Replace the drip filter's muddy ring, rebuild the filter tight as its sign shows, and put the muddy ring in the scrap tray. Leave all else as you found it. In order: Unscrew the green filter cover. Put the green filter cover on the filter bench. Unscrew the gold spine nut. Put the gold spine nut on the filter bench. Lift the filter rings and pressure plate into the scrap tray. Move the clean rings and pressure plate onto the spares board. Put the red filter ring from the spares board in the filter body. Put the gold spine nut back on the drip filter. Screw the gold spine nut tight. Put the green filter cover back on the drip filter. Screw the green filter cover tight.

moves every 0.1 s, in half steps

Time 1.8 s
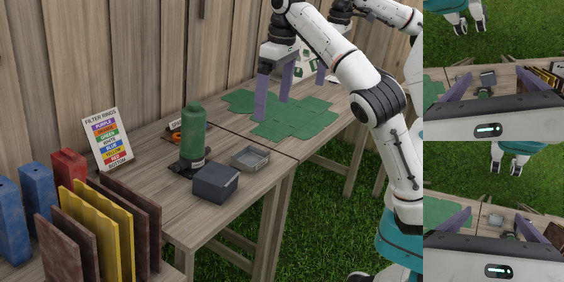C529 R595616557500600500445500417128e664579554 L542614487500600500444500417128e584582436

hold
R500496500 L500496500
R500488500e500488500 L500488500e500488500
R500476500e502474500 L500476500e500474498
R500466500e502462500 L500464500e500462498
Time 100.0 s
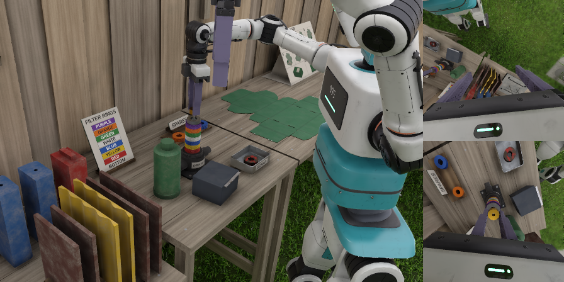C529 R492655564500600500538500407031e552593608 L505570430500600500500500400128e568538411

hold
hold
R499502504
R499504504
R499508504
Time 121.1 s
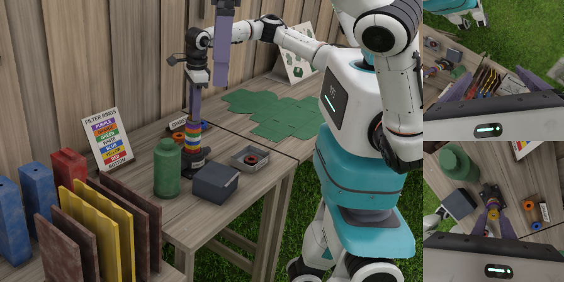C529 R492660564500600500481500598032e552592608 L505570430500600500500500400128e568538411

R498500498500618500500
R498500498500618500500
R500500498500618502500
R500500498500618502500e502492500
R500500498500618500500
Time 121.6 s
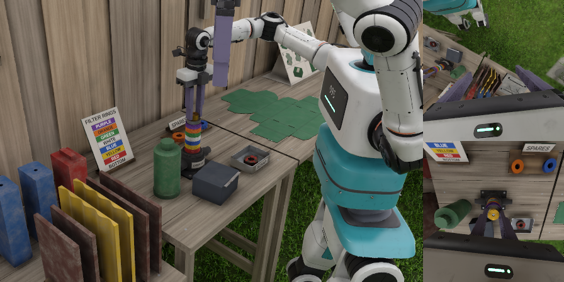C529 R492660564500600501579500561032e553590607 L505570430500600500500500400128e568538411

R500500498498616500500
R500500498498616500500
R500500498498618500500e504490501
R500500498500614502500
R500500498500596502500
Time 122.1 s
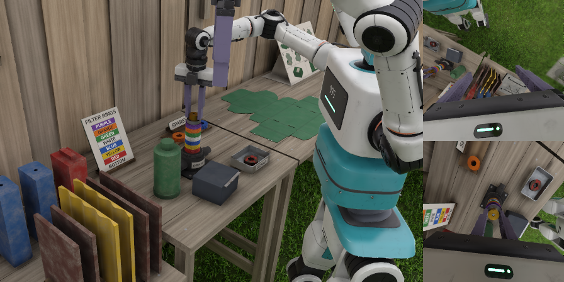C529 R492660564500600500592500461032e553588607 L505570430500600500500500400128e568538411

R500500498500572500500
R500500498500540500500
hold
hold
R500500500500500500500
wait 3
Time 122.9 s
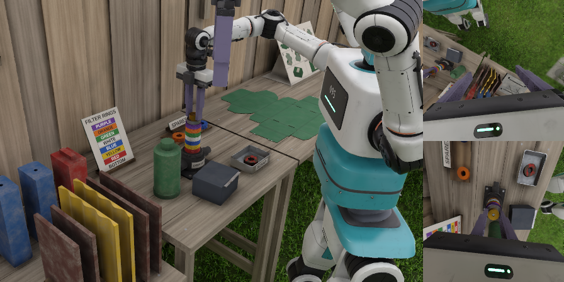C529 R492660564500600500579500438032e553588607 L505570430500600500500500400128e568538411

R500500498500496500510
R500500498500492500509
R500500498500472500500
R500500498500446500500
R500500498500418500500
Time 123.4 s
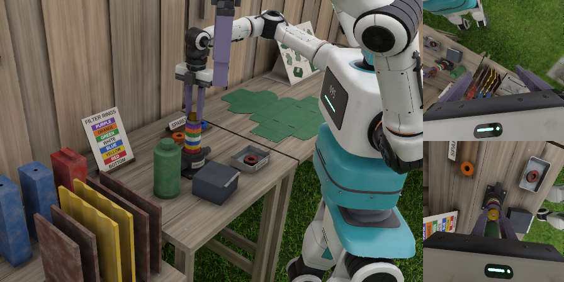C529 R492660564500600500590500456032e553589607 L505570430500600500500500400128e568538411

R500500498500394500500
R500500498500384500500
R500500498500382500500e500500500
R500500500500382500500
R500500500500382500500
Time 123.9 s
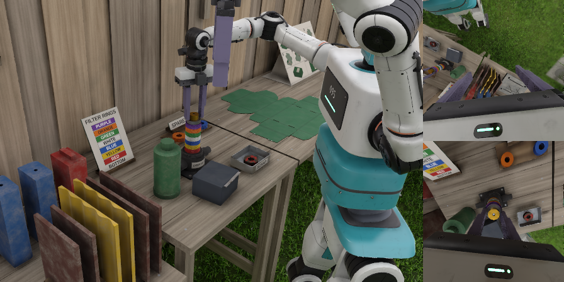C529 R492660564500600500583500556041e553590607 L505570430500600500500500400128e568538411

R500500502500384500500
R500500502500384500500
R500500500500384500500
R500502500500384500500e500500500
R500500500500382500500
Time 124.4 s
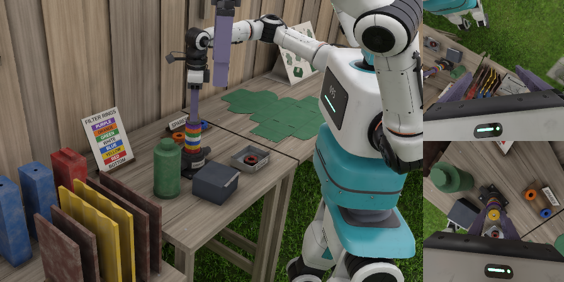C529 R492660564500600500489500599041e552592608 L505570430500600500500500400128e568538411

R500498500500382500500
R500500500500384500500
R500500500500384500500
R500500500500384500500e500500500
R500502500500384500500
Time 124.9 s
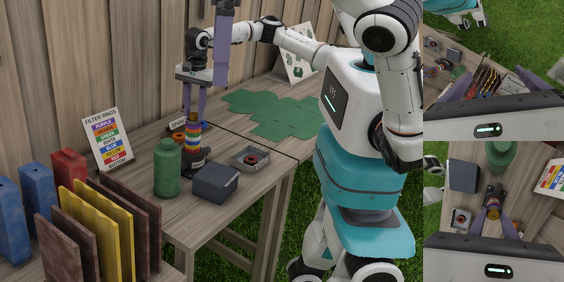C529 R492660564500600500407500536041e552593608 L505570430500600500500500400128e568538411

R500500500500382500500
R500500500500382500500
R500500500500384500500
R500500500500384500500e500500500
R500500500500384500500
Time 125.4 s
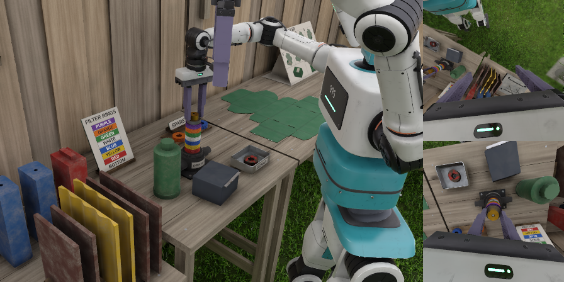C529 R492660564500600500425500434041e552594608 L505570430500600500500500400128e568538411

R500500500500384500500
R500502500502384500500
R500500500502386500460e502496500
R500500500500404500500
R500498500500434500500
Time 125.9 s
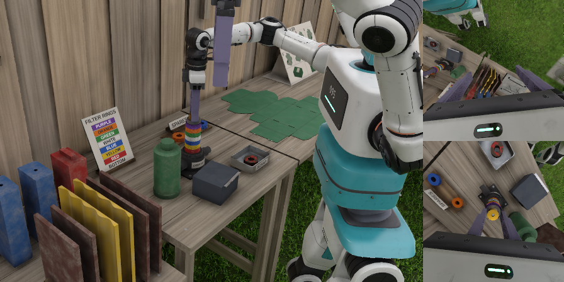C529 R492660564500600500518500402041e552595608 L505570430500600500500500400128e568538411

R500500500500486500500
R500500500500538500500
R500500498500578500500
R500500498500602500500
R500500498498610500500
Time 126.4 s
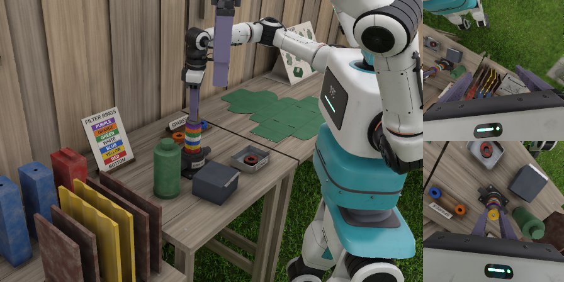C529 R492660564500600500480501402032e552595608 L505570430500600500500500400128e568538411

R500500498498610500500e502492500
R500500498500610500500
R500500498500612502500
R500500498500612502500
R500500498498610502500
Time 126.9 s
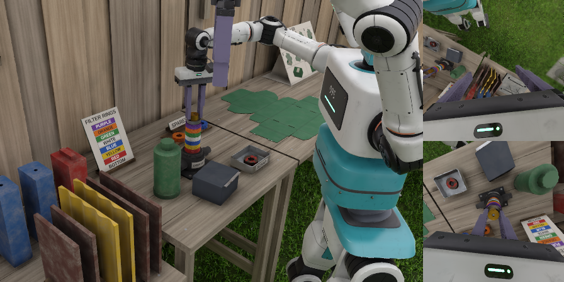C529 R492660564500600501405501468032e552594608 L505570430500600500500500400128e568538411

R500500498498610502500
R500500498498608502500e502490500
R500500498500598502500
R500500498500582502500
R500500498500564500500
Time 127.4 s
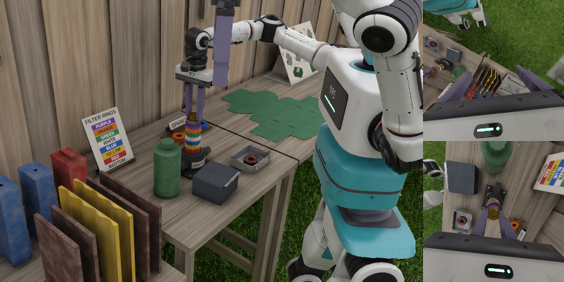C529 R492660564500600500414500551031e552593608 L505570430500600500500500400128e568538411

R500500498500548500500
R500500498500528500500
hold
hold
R500500498500526500500
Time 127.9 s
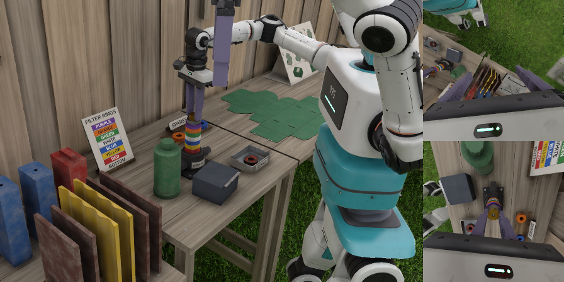C529 R492660564500600500433500574031e552593608 L505570430500600500500500400128e568538411

R500500498500554502500
R500500498500564502500
R500500498500564500500
R500500498500566500500
R500500498500566500500e500490498
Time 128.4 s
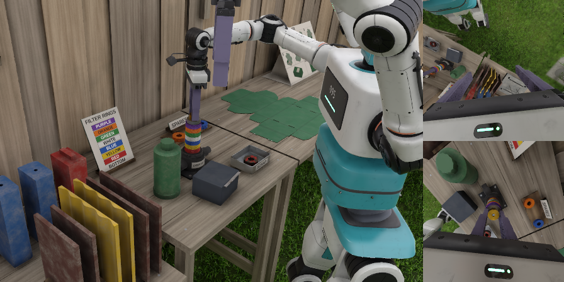C529 R492660564500600500483500599031e553593608 L505570430500600500500500400128e568538411

R500500498500566500500
R500500498500566500500
R500500498500564500500
R500500498500562500500
R500500498500548500500
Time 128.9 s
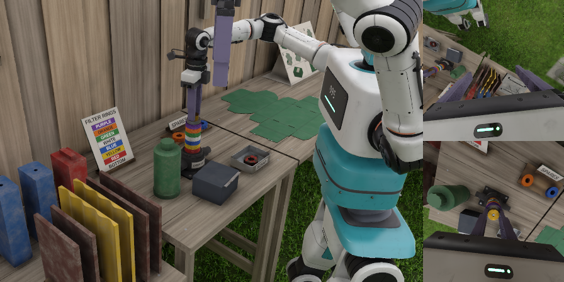C529 R492660564500600500543499590031e553591607 L505570430500600500500500400128e568538411

R500500498500532500500
R500500498500522500500
R500500498500520500500
R500500498500520500500
R500500498500524500500
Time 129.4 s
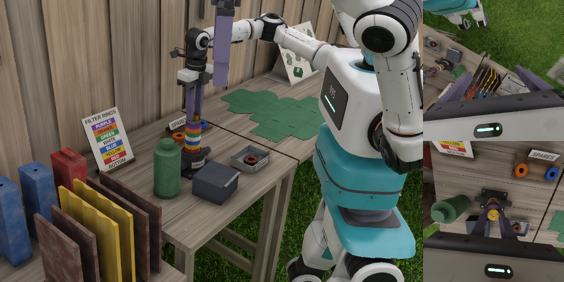C529 R492660564500600501563499577031e552591607 L505570430500600500500500400128e568538411

R500500498500540500500
R500500498500556500500
R500500498500564502500e502492500
R500500498500562502500
R500500498498548500500
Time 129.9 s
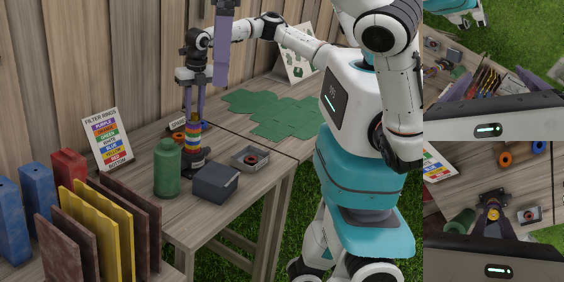C529 R492660564500600501593500538031e553590607 L505570430500600500500500400128e568538411

R500500498498532500500
R500500498500522500500
R500500498500520500500
R500500498500522500500
R500500498500522500500
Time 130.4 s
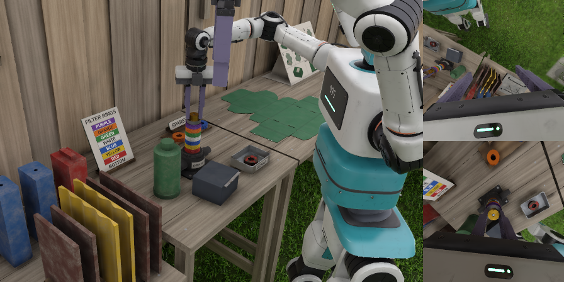C529 R492660564500600500599500514031e553590607 L505570430500600500500500400128e568538411

R500500498500520500500
R500500498500520502500
R500500498500522502500
R500500498500522500500
R500500498500522500500
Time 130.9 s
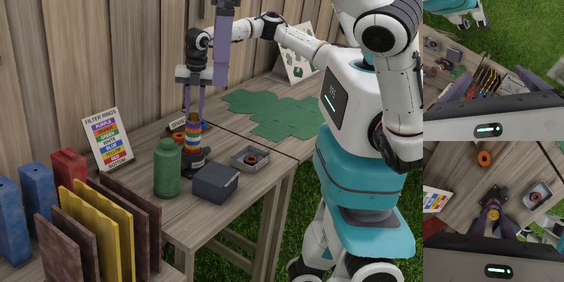C529 R492660564500600500600500493031e553590607 L505570430500600500500500400128e568538411

R500500498500524500500
R500500498500538500500
R500500498500556500500e500492498
R500500498500564502500
R500500498500560502500
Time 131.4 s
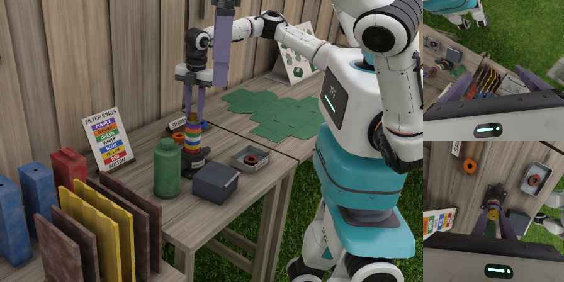C529 R492660564500600500588500453031e553589607 L505570430500600500500500400128e568538411

R500500498500538500500
R500500500500496500500
hold
hold
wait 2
R502500500500498500531
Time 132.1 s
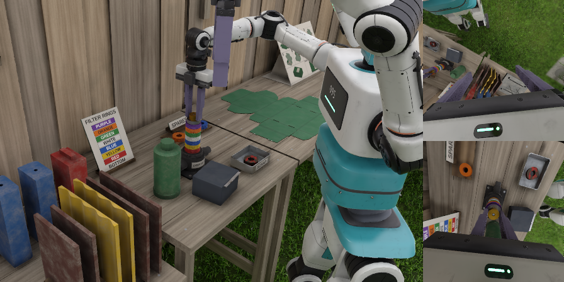C529 R491660564500600500584500446032e553589607 L505570430500600500500500400128e568538411

hold
hold
hold
hold
hold
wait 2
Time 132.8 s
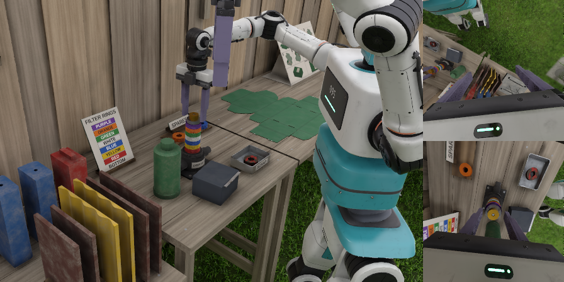C529 R492660564500600500584500446063e553589607 L505570430500600500500500400128e568538411

R500484500500496500500
R498466498500488500500
R493448489500472500500
R489440476500456500500
R476456450500434500500
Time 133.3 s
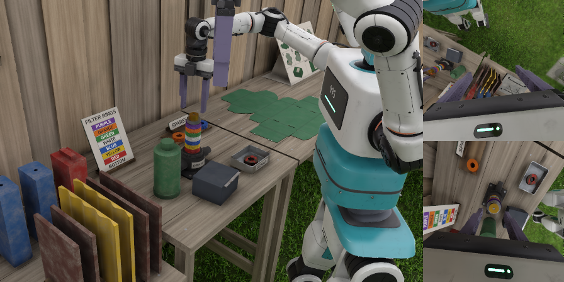C529 R490650561500600500593500464063e552586605 L505570430500600500500500400128e568538411

R466482427502414498500
R457496411502402498500
R454500407500396500500e444496422
R454500405500394502500
R456502407500396502500
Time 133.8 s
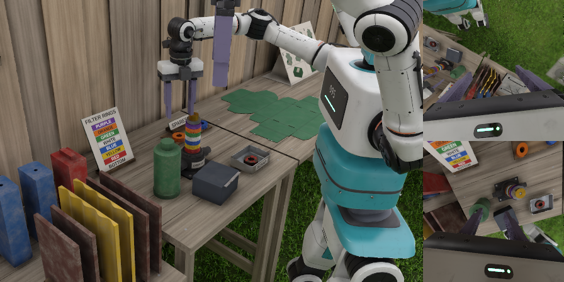C529 R480648538501600501586499551063e537584585 L505570430500600500500500400128e568538411

R462506422500410502500
R472512442500428502500
R482522465498454502500
R492528485498476500500
R496518497500490500500
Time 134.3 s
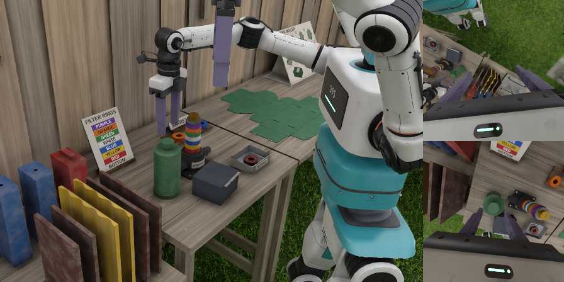C529 R473652524501600500544500590063e531588572 L505570430500600500500500400128e568538411

hold
R500500500500500502500
hold
hold
hold
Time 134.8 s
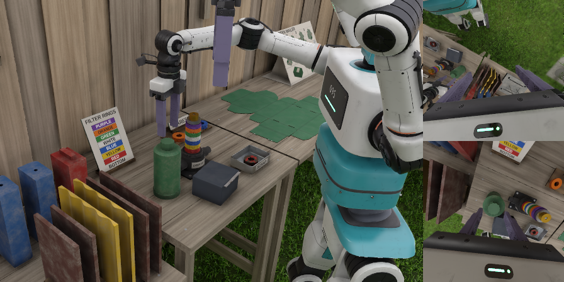C529 R473653524500600500543500590063e531589572 L505570430500600500500500400128e568538411

R500514502
R500528502
R499548504500502500500
R498558502
R500552500
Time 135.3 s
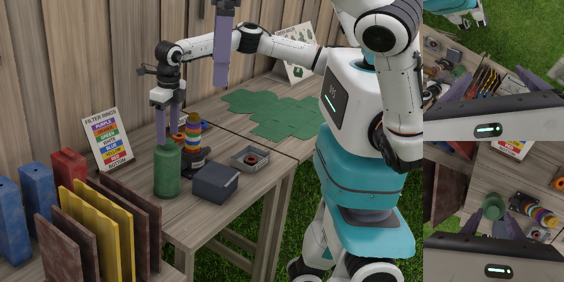C529 R473662525500600500544500590063e530593573 L505570430500600500500500400128e568538410

R500536500
R500518500
hold
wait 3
R500500500500498500460
R500500500500496500460
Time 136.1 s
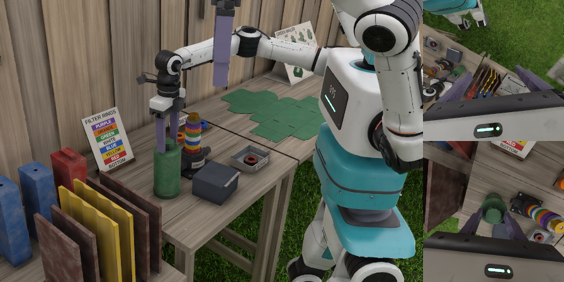C529 R473667525500600500543500590063e530595573 L505570430500600500500500400128e568538410

R500500500500498500460
hold
R500500500500500500460
R500500502500500500490
R500500500500500500490
R500500500500500500490
hold
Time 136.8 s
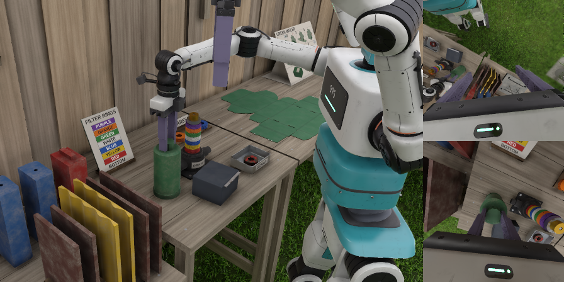C529 R473667525500600500542500591041e530595573 L505570430500600500500500400128e568538411

hold
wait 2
R500484500500498500500
R500466500500492500500
R500444500500472500500
R500430500500448500500
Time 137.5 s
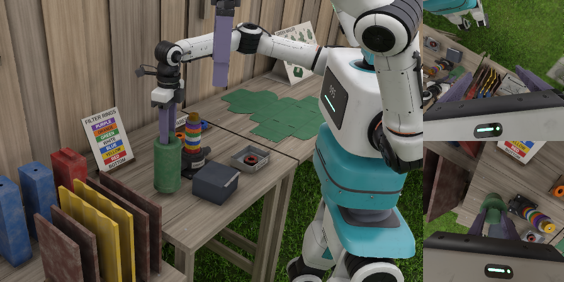C529 R473659525500600500528500596041e531592573 L505570430500600500500500400128e568538411

R500410500500424500500
R500396500500410500500
R500390498500404500500
R500392500500402500500
R503394506500398500500
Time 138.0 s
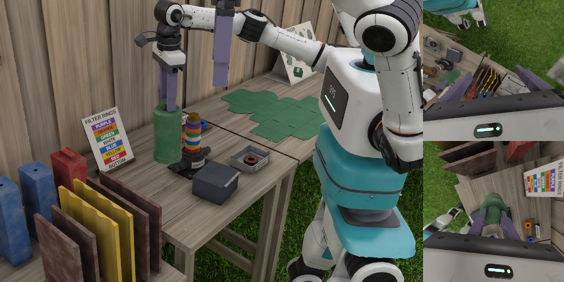C529 R473631525501600500446500584041e532582569 L505570430500600500500500400128e568538411

R506398513500396500500
R514410530500394502500e518456502
R524424550502392502500e528452528
R534442573502394500500e539454556
R541458586500396498500e547458569
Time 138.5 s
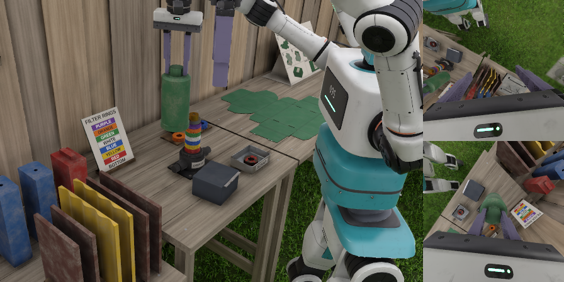C529 R479610538500600500400500500041e538569573 L505570430500600500500500400128e568538411

R546470593500398498500e554468576
R546474593500400500500e557476574
R544482589500404498500e554484566
R540494580502410498500e547494557
R527526554502420498500e531514551
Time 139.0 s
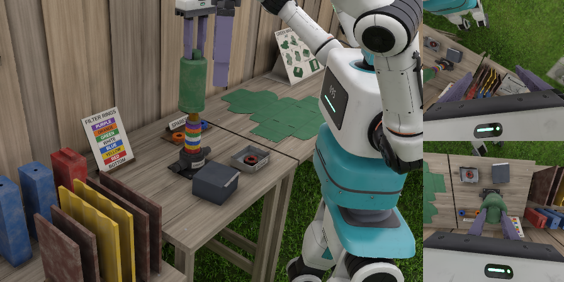C529 R490606561500600500437499422041e552564593 L505570430500600500500500400128e568538411

R516558530502430500500e516530545
R506582513500438498500e507540537
R501590504500446498500e500542528
R500590500500450500500e499540524
R500590498500450500500e499540522
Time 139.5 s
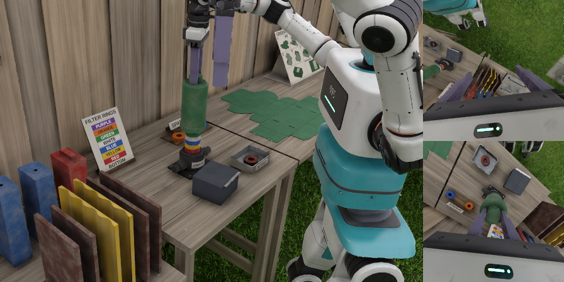C529 R492629564500600500486500401041e555574602 L505570430500600500500500400128e568538411

R500590498500450500500e498538518
R500584500500454500500e496542516
R500562500500466500500
R500540500500478500500
R500518500500488500500
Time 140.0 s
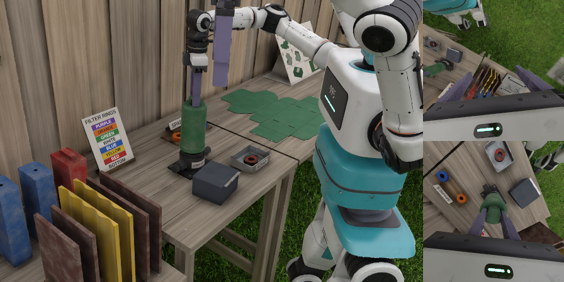C529 R492647564500600500519500402041e554583606 L505570430500600500500500400128e568538411

R500504500
hold
hold
R500500500
R500504500
R502510500
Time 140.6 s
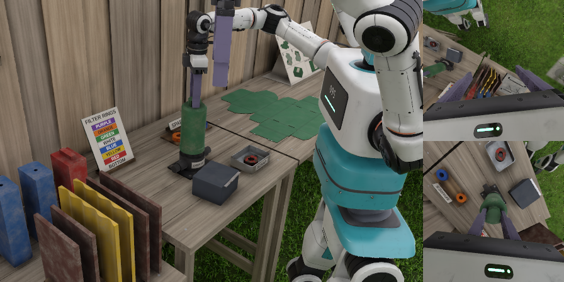C529 R492648564500600500520500402041e554584606 L505570430500600500500500400128e568538411

R502512500
R500512500
R500510500500504500500
R502504498500528500500
R502504498500556500500
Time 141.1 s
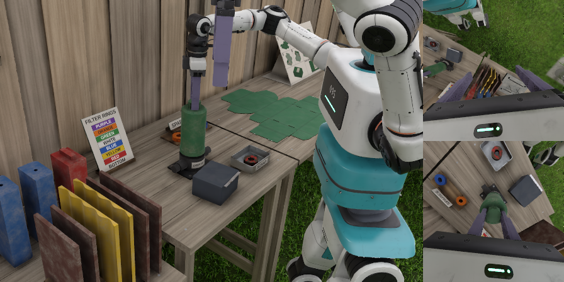C529 R492650564500600500506500400041e554585607 L505570430500600500500500400128e568538411

R500504498500586500500
R500504498500608500500e499492496
R502504498498616500500
R502504498498618500500
R502504498498620500500e502488498
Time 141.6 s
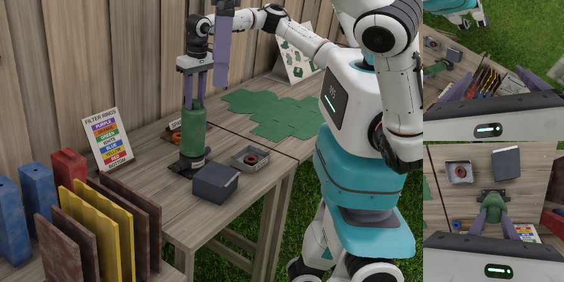C529 R492650564500600501418500442041e554583606 L505570430500600500500500400128e568538411

R500504498498620500500
R500504498498620500500
R500504498498620500500
R500504498498618502500e504488499
R500502498498618502500
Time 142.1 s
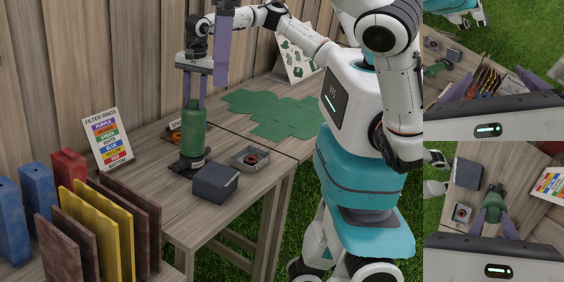C529 R492650564501600500412500547041e554580605 L505570430500600500500500400128e568538411

R500502498500620502500
R500502498500620502500e504488499
R500502498500618502500
R500502498500618502500
R500502498500618500500e505484495
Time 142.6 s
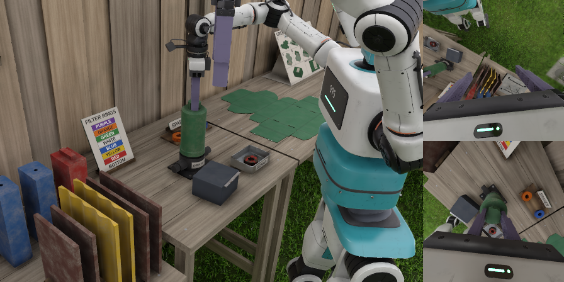C529 R492650564500600500504500600041e555577604 L505570430500600500500500400128e568538411

R500502498500618500500
R500502498500620500500
R500502498500620500500e500498500
R500502500500618500500
R500500500500618500500
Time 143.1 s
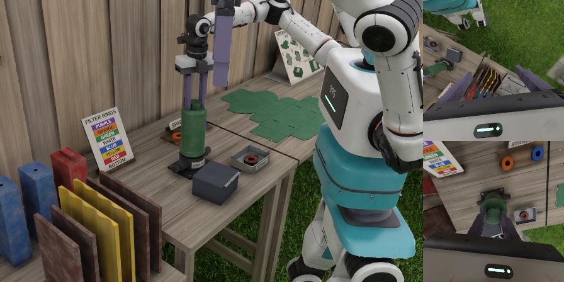C529 R492650564500600500591500541041e555575603 L505570430500600500500500400128e568538411

R500500498500618500500e500502500
R500500498500614500500
R500500500500596500500
R500500500500572500500
R502500500500540500500
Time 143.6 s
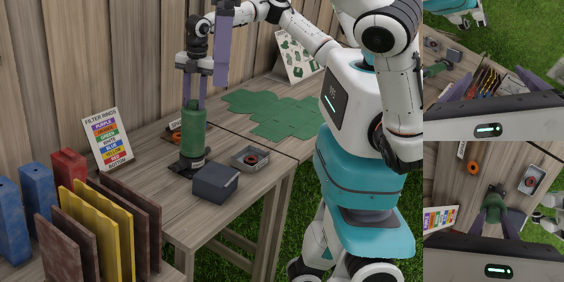C529 R492650564500600500590500457041e555574603 L505570430500600500500500400128e568538411

R500500498500514500500
hold
hold
R502500500500498500510
R502500500500492500500
R502500500500472500500
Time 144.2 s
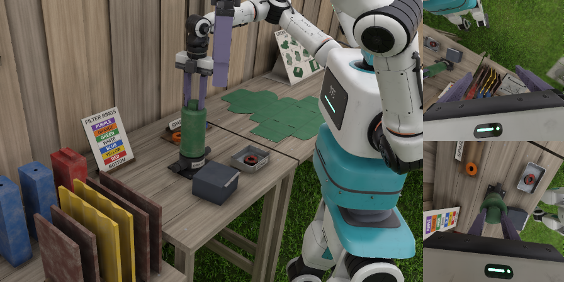C529 R492650564500600500590500457041e555574603 L505570430500600500500500400128e568538411

R500500498500446500500
R500500500500416500500
R500502502500394500500
R500500502500384500500
R500500500500382500500
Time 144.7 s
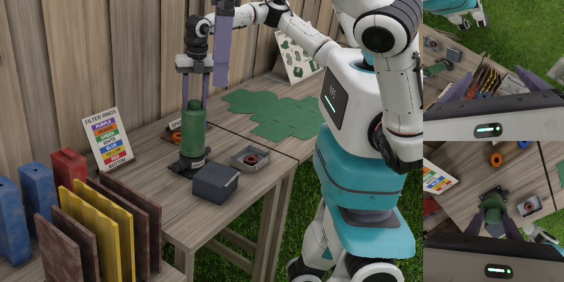C529 R492650564501600500594500535051e555577604 L505570430500600500500500400128e568538411

R500500500500382500500e499508504
R500500500500382500500
R500500500500380500500
R500502500500380500500
R498500500500382500500e500506502
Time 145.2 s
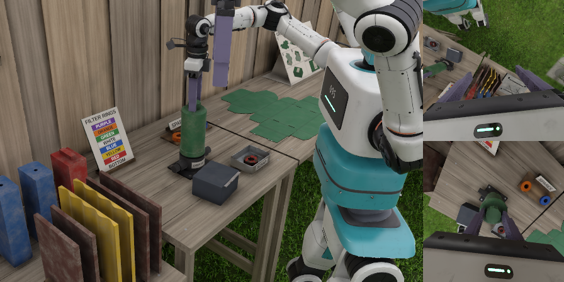C529 R492650564500600500510500599051e554581605 L505570430500600500500500400128e568538411

R500500500500382500500
R500498498500382500500
R500500500500382500500
R500502500500382500500
R500502500500382500500e500506502
